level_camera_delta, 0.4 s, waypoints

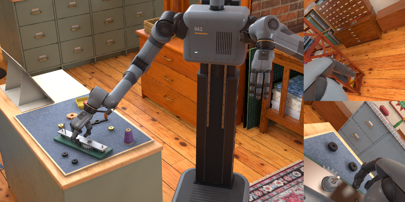R -361 1045 1684, -13 99 8, -73 -4 -68, 19, tips 17 22 109, 26 70 110, 6 45 64, -14 43 57. L 351 657 1371, 1 100 0, 28 0 96, 96, tips 17 13 122, 29 -106 123, 6 -107 125, -18 -107 121. Base. Camera 1094, -1 45 89, 100 3 0

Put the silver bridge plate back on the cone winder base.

R500501501500500500509t500492500i501509500m500499503r500499503 L500500500 B500500500
